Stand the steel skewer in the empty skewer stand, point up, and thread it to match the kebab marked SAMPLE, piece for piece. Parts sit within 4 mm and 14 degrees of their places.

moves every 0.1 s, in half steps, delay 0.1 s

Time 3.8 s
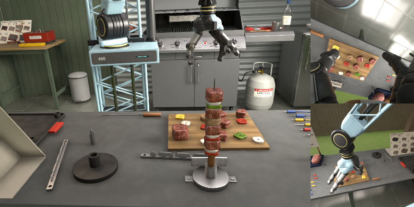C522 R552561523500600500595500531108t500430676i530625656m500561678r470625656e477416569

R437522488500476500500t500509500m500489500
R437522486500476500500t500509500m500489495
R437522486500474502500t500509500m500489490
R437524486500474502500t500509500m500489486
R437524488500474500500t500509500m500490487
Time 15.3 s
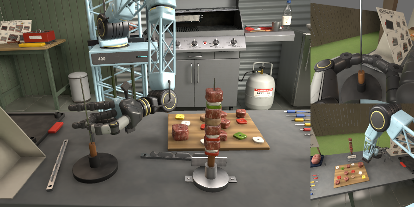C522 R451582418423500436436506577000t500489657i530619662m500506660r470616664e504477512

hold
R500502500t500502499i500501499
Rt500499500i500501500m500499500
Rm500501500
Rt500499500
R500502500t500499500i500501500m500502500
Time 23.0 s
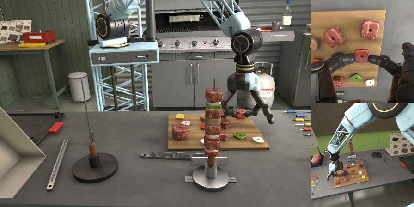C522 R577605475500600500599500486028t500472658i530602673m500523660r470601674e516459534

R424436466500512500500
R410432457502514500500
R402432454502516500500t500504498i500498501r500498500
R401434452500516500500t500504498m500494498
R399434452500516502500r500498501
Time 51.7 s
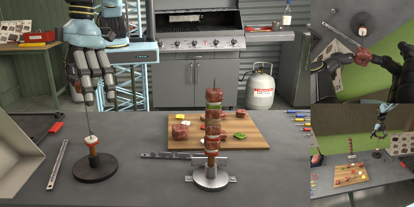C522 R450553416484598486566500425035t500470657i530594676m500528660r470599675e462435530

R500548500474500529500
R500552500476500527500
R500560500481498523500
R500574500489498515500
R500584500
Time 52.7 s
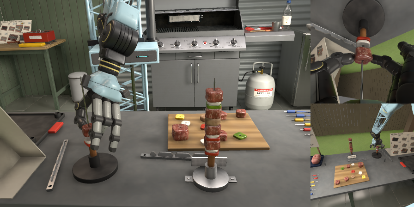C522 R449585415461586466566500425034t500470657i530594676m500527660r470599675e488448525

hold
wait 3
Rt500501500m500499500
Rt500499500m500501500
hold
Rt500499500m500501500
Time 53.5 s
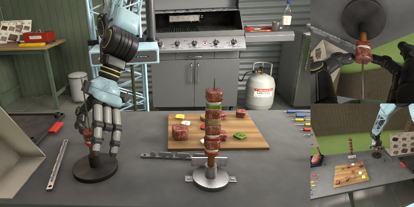C522 R449587415461586466566500425036t500469657i530594676m500529660r470599675e489450524

Rt500499500
Rt500496501i500504498m500504500r500503498
Rt500493501i500512494m500506500r500511494
Rt500495501i500516491m500505500r500515491
Rt500498500i500520488m500502500r500513491
R502498502r500507494
R517498513502496498500i500510493r500506495
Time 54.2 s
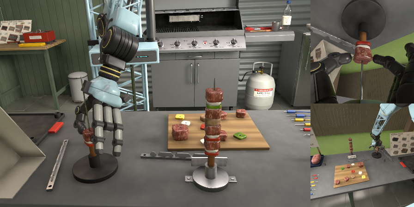C522 R449587415461586466566500425047t500464658i530610667m500534660r470612667e489450524

R535496526504490494500i500508494r500515488
R554498539506486492500i500506495
R569500546509482490500i500504497r500511491
R587504553513478491500
R599506558515476489500r500501499
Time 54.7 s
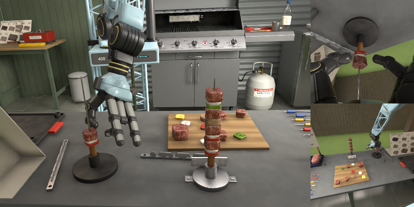C522 R460587423469589466573500432047t500464658i530624658m500534660r470623658e487444528

R605508560515476489500
R609510560515474489500
R611512561517474489500
R609514558519474489500
R611514559519474489500
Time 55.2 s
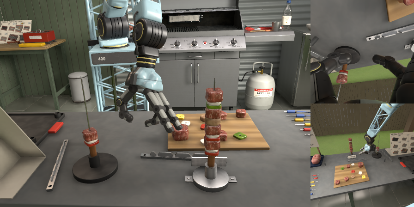C522 R487590438483595472587500450047t500464658i530625657m500534660r470624657e484438534

R613514559519474491500
R611514557519474491500
R611516555519472491500
R609518554518474493500e513518483
R607518554518474495500e521522483
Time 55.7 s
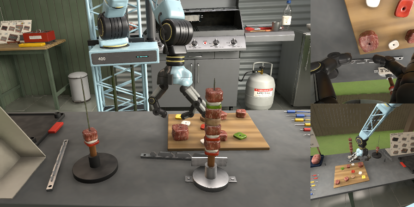C522 R519595455496599486597500475047t500464658i530625657m500534660r470624657e484440532

R599516548516478495500
R584514541516480497500
R566510532512484497500
R551508525510488497500
R527504514
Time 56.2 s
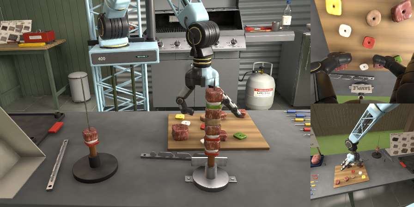C522 R541598466499600498600501493047t500464658i530625657m500534660r470624657e489445528

hold
R500500500500500500500
hold
R500506500
R500530502500504500500
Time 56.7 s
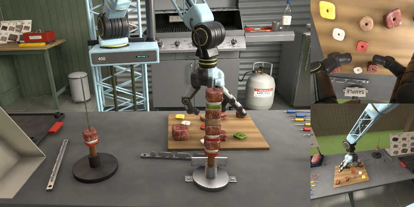C522 R544599467500600500600500494047t500464658i530625657m500534660r470624657e490446528

R500556502500506500500
R502562502
R502550502
R500532500
R500522500
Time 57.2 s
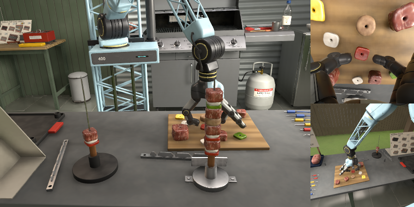C522 R544611468500600500600500492047t500464658i530625657m500534660r470624657e493452524

R500510500
hold
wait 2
Rm500498500
Rt500504500m500495500
Rm500495500
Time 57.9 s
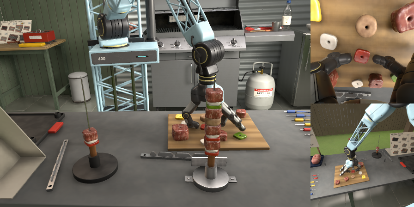C522 R544613468500600500600500492047t500464658i530625657m500534660r470624657e494454523

Rm500495500
Rt500505500m500495500
Rt500505500m500495500
Rm500495500
Rt500504500m500495500
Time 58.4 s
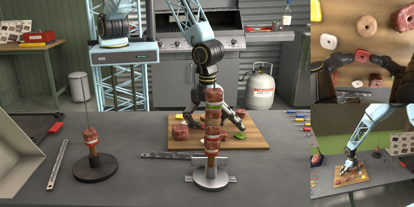C522 R544613468500600500600500492033t500470658i530625657m500526660r470624657e494454523

Rt500499499m500498499
Rt500501499i500497502m500496498r500497503
Ri500494505r500493506
Rt500503499i500493506m500495498r500493506
Ri500492506r500493506
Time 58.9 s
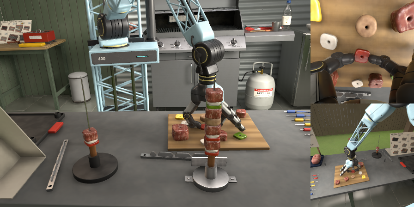C522 R544613468500600500600500492030t500471658i530621660m500524660r470622660e494454523

Rt500504499i500492506m500494498r500493505
Ri500492506r500493505
R498492500i500492505r500493505
R496480500i500492505r500492505
R492464496i500492505r500492505
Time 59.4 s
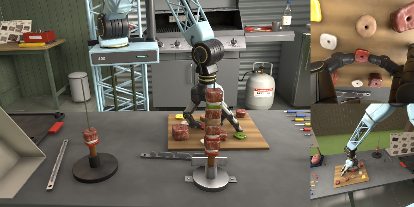C522 R544612468500600500600500492029t500471658i530612667m500523660r470612667e494453523

R484450491500502500500i500492505r500494503
R469436482500506500500i500493504r500494503
R451426473500510500500t500504498r500494503
R434416464502518500500r500494503
R420412457502524500500i500498501r500494503
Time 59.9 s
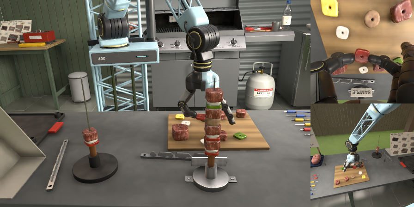C522 R538599464500600499599500488029t500471658i530600674m500523660r470601673e486445527

R413412451502528500500
R409414449500530502500
R405418448500530502500
R403420448502530502500
R401422446502530500500
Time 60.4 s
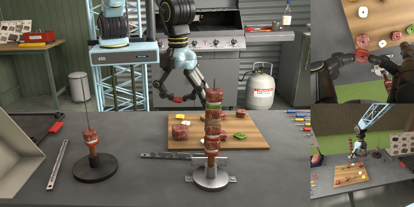C522 R515576452500600499593500464029t500471658i530598675m500523660r470596676e472435533

R401424444500528500500
R399428446500528500500
R399430444500528502500
R397434442502530502500e474498496
R397436442502530500500e474504493
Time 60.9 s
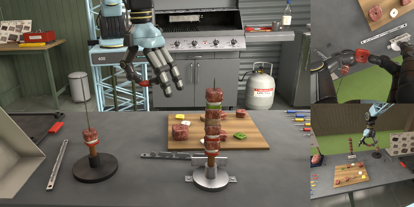C522 R489556438500600500581500441029t500471658i530598675m500523660r470596676e461430536

R393440442500526500500
R393446442500522500500
R403458446
R413470453500504502500
R430482462
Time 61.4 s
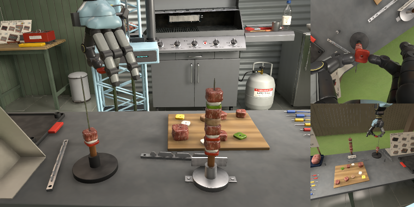C522 R461541422501600500567500425029t500471658i530598675m500523660r470596676e451434530

R446492471
R469498482
hold
hold
hold
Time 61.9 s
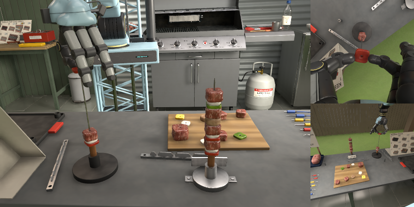C522 R451539416500600500567500425029t500471658i530598675m500523660r470596676e448436527

R500506500
R502512500
R502520502
R502526502
R500534502492500508500
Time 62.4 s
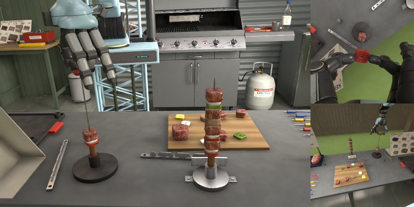C522 R451542416500600500567500425029t500471658i530598675m500523660r470596676e449436527

R502540500485500517500
R504544502479502523500
R504548502476500527500
R502550504476500529500
R504548504474500529500t500504499i500499500m500494498r500499500
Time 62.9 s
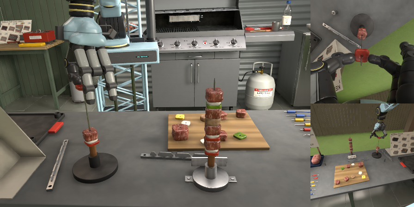C522 R451552416486598488566500425028t500472657i530598675m500522660r470596676e456434530

R504550502474500529500
R502552502474500529500i500498500
R502562502481500523500i500497501
R502572502487500515500
R498576500
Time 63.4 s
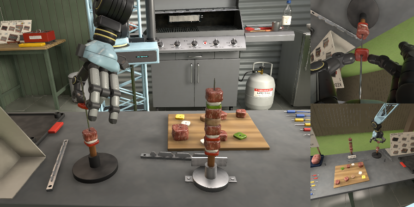C522 R451566417464588469566500425027t500472658i530596676m500522660r470594676e474436532

R498572500
R500554500
R500540500
R500520500
R498508502
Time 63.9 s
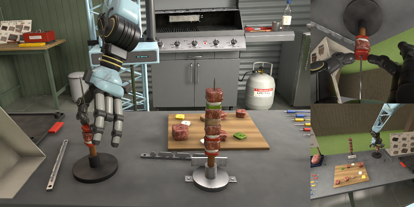C522 R451581416462586466566500425027t500472658i530594676m500522660r470595676e482444526

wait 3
Rt500503499m500495499
Rt500501500m500498500
Rt500499500m500501500
hold
Rt500498500
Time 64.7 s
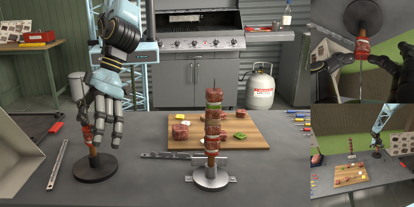C522 R451582417462586466566500425028t500471658i530594676m500523659r470595676e482445526

R500502500m500501500
Rt500496500m500504500
Rt500492501i500510495m500509500r500510495
Rt500490501i500519489m500513501r500519489
Rt500495500i500520488m500508501r500520488
R502498502t500499500i500518488m500503501r500518488
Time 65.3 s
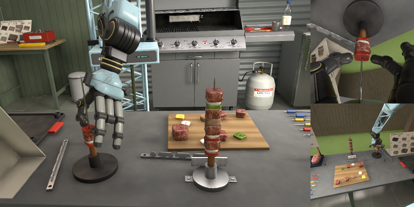C522 R451582417462586466566500425048t500463658i530608669m500534660r470608669e482445526

R517498513502496498500i500511492r500511492
R534498530504492494500t500501500i500508494m500499500r500508494
R553498545506490492500
R567504556509486490500i500503498
R582510565513484489500r500501499
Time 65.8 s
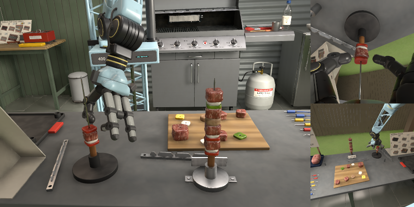C522 R457582422466588467569500428048t500463658i530624658m500534660r470624658e481441529

R590514575515482487500
R596516580517482485500i500502498
R597520582519480485500
R598522580519480487500
R598524580519480487500
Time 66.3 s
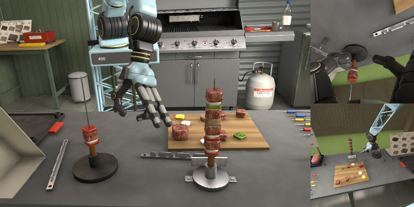C522 R481586441480594474580500440048t500463658i530623659m500534660r470625657e478435536

R602524578519482487500
R600526578521482487500
R598526578521480489500
R596526576521482489500
R586524567519484491500
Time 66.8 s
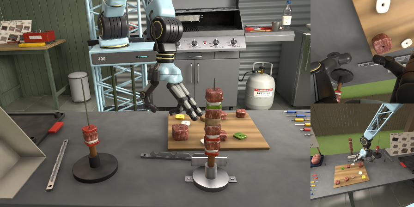C522 R507593462493599487589501455048t500463658i530623659m500534660r470625657e478434536

R575522558517486491500
R561518548512488493500
R546512537510490495500
R527508520
R508504506
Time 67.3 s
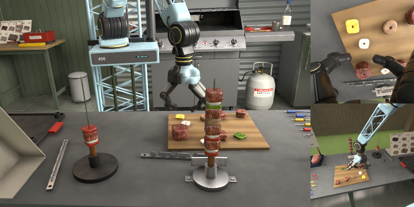C522 R525598477499600499594500467048t500463658i530623659m500534660r470625657e480437533

hold
hold
R500530498502506500500
R500558498502510500500
R500566498
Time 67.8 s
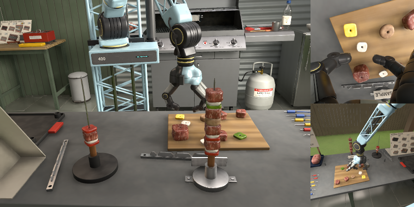C522 R526600477500600500594500466048t500463658i530623659m500534660r470625657e480439531

R500550500
R500532502
R500520500
R500508500
hold
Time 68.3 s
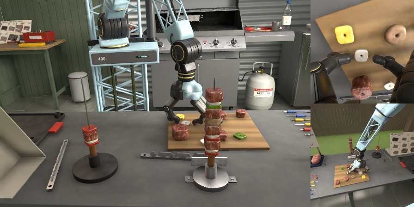C522 R526612477500600501593501463048t500463658i530623659m500534660r470625657e485446525

hold
Rt500503500i500502498m500497500
Rt500505500m500495500
Rt500504500m500495500
Rt500503500m500495500
Rt500505500m500495500
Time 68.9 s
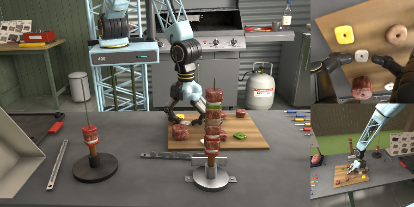C522 R526613477500600500593500463040t500467658i530622659m500530660r470625657e485446525

Rt500505500m500495500
Rm500495500
Rt500504500m500495500
Rm500495500
Rt500504500m500495500
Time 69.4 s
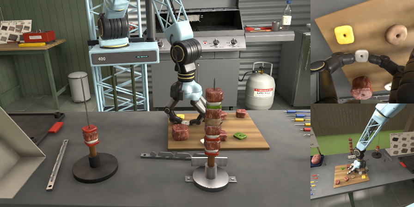C522 R526613477500600500593500463028t500472658i530622659m500523660r470625657e485446525

Rt500500499i500502498m500498499r500499501
Rt500502498i500499501m500495497r500495504
R500498500i500496503r500493506
R498488500t500504498i500494505m500494498r500492506
R496472498t500505498i500493506r500492506
R490456493i500492506r500492506
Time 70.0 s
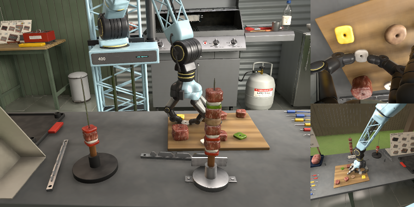C522 R526611477500600500593501463026t500472658i530617663m500521660r470617663e484445526

R479444483500504500500i500493505m500493497r500492505
R464434472500508500500i500494504r500492505
R448424457500510500500i500495503r500492505
R433416448500512500500i500495503r500492505
R425414442500514500500i500495503r500492505
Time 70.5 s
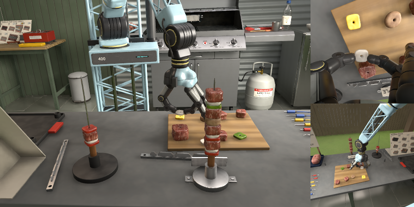C522 R519597472500600500591500459026t500472658i530608670m500521660r470606671e476438531

R423414437500514500500
R422414435502514500500i500496502
R420416435502514500500
R418414435500514500500
R420416437500516502500i500497501r500500499
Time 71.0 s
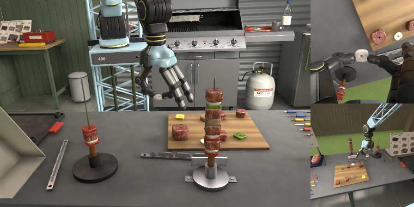C522 R499574455501600500585500448026t500472658i530601674m500521660r470598676e461430536

R420416435500516502500
R420418433500514500500i500497501r500499500
R418418435500514500500i500496502r500497501
R418418435500514500500
R420418435500514502500
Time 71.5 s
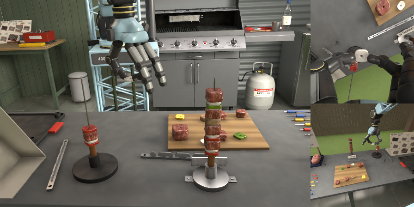C522 R478552439501600500578499437026t500472658i530597675m500521660r470597675e452428538

R418422433502514502500
R421428437502514500500
R431440444500512500500
R441454452500510500500
R452470459500508502500
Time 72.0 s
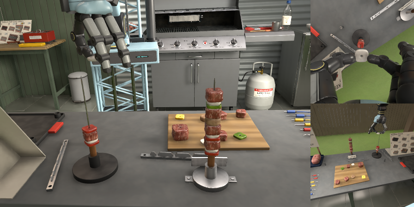C522 R458533422501600500570500428026t500472658i530595677m500521660r470595676e446431533

R466484470500506502500
R485494487
hold
R502500502498500500500
R500500500
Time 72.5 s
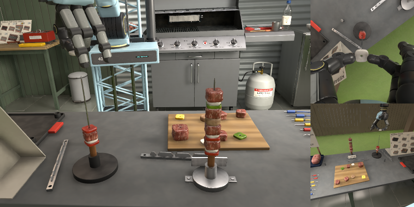C522 R451528416500600501566501425026t500472658i530595677m500521660r470595676e444434529

hold
R500512500
R502534500
R502550500
R502554500
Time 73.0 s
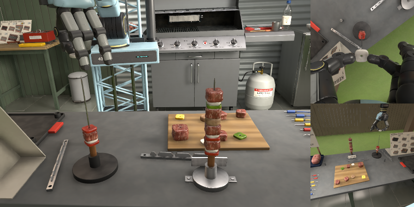C522 R451531416500600500566500425026t500472658i530595677m500521660r470595676e444434529

R502544502
R502528502
R500516500
R500518500
R500528500496500504500
